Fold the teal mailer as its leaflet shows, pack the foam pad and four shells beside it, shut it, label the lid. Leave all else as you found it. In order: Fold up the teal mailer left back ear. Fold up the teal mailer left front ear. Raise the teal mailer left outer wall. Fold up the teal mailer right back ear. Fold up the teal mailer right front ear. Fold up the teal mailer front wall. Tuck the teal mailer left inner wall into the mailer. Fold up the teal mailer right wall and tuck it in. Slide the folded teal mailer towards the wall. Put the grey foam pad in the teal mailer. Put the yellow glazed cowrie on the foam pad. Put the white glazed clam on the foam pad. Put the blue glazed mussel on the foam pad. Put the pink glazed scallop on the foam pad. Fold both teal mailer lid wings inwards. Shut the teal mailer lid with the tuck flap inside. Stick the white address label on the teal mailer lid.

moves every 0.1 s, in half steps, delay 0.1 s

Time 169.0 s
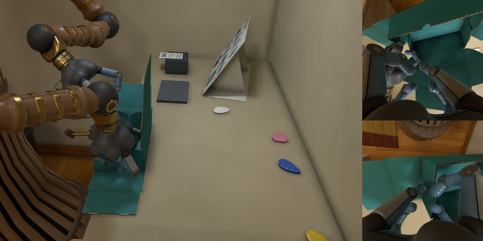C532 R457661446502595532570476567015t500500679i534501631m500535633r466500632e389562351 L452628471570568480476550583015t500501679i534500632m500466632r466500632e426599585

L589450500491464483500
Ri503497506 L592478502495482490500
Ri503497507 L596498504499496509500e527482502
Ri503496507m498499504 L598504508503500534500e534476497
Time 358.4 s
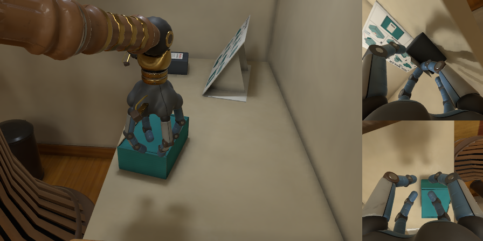C532 R487627426500600500453500588050t500465679i535500679m500535679r466500679e436522342 L479653649594534497466594501000t500505675i570500679m500489673r430500679e318584644

L497494501
L496486500m500505497
L491476499
L486464501
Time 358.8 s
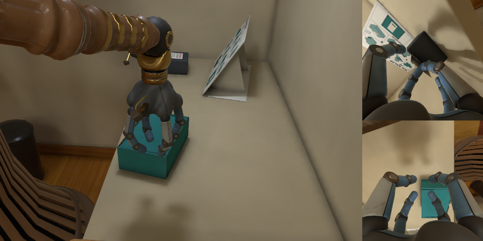C532 R487627426500600500453500588050t500465679i535500679m500535679r466500679e436522342 L478651649594534497466594501000t500504676i570500679m500488673r430500679e317584644

L480456502
L477450500
L471446501
L461440502
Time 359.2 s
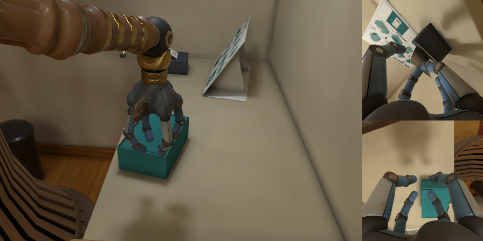C532 R487627426500600500453500588050t500465679i535500679m500535679r466500679e436522342 L474641649594534497466594501000t500503675i570500679m500487673r430500679e312579646

L455438501
L468458499
L487484499
hold
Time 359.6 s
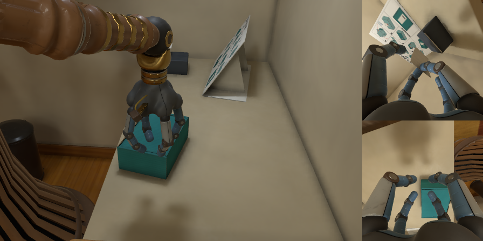C532 R487627426500600500453500588050t500465679i535500679m500535679r466500679e436522342 L466631649594534497466594501000t500503675i570500679m500487673r430500679e303570647

hold
hold
hold
L498490476500502500500
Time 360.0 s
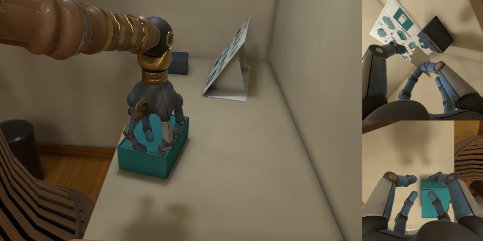C532 R487627426500600500453500588050t500465679i535500679m500535679r466500679e436522342 L467631649594534497466594501000t500503675i570500679m500487673r430500679e303570648

L503482445500504500500
L504482412500504500500
R498500499 L505484386500506500500
L507484376500506500500
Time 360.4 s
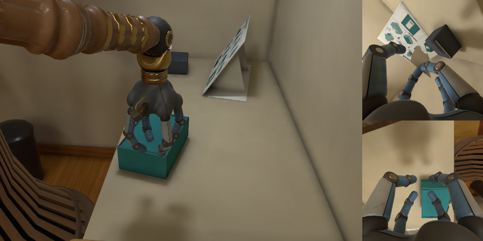C532 R487627426500600500453500588050t500465679i535500679m500535679r466500679e436522342 L468628635594534494466594502000t500503675i570500679m500487673r430500679e301575644

L507486376500506500500
L507486376
L507486376500506500500
L507486376500506500500e526544469
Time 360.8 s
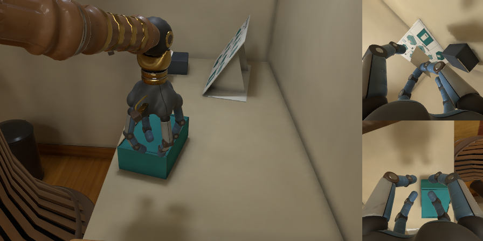C532 R487627426500600500453500588050t500465679i535500679m500535679r466500679e436522342 L469625607594534491466594503000t500503675i570500679m500487673r430500679e301591632

L507488376500506500500e536524494
L507488376498506499500e549516508
L505488375498506499500e562514517
L504488377500506500500e572516513
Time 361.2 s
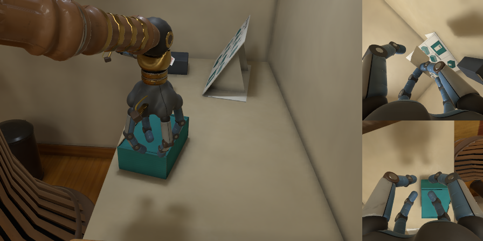C532 R487627426500600500453500588050t500465679i535500679m500535679r466500679e436522342 L472623580593534487466594505000t500503675i570500679m500487673r430500679e308598628

L506490378e580520506
L506492378500504500500e579536482
L505492375500506500500
L505494375498506499500
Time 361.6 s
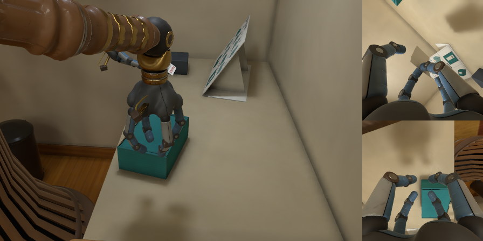C532 R487627426500600500453500588050t500465679i535500679m500535679r466500679e436522342 L473621552593534485466594506000t500503675i570500679m500487673r430500679e324604628

L504496377498506499500
L503500378500504500500
L504502377499504502500
L506504378500506500500e546552404
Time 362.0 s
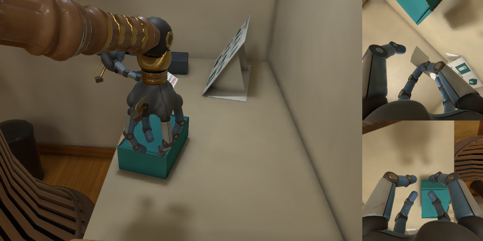C532 R487627426500600500453500588050t500465679i535500679m500535679r466500679e436522342 L475620524592534481467594507000t500503675i570500679m500487673r430500679e336617612

L506506378500506500500e538546399
L503510378500506500500e533538396
L503514378e528532395
L504520381500506500500e523526397
